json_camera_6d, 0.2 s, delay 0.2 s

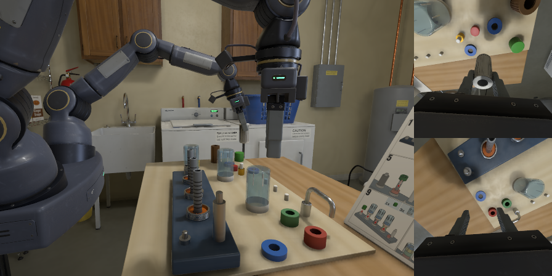R 112 13 368, 0 98 18, 23 -17 96, 57. L 147 -42 848, 32 94 14, 7 -17 98, 36. Base. Camera 280, 0 -99 -17
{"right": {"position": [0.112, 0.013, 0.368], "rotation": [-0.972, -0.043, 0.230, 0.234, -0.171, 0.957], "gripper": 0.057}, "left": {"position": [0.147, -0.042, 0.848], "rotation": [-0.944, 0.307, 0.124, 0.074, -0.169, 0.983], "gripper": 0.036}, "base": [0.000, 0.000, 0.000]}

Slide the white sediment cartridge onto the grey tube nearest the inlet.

{"right": {"position": [0.111, 0.013, 0.367], "rotation": [-0.972, -0.042, 0.230, 0.234, -0.171, 0.957], "gripper": 0.057}, "left": {"position": [0.075, -0.063, 0.763], "rotation": [-0.918, 0.377, 0.124, 0.064, -0.170, 0.983], "gripper": 0.026}, "base": [0.000, 0.000, 0.000]}
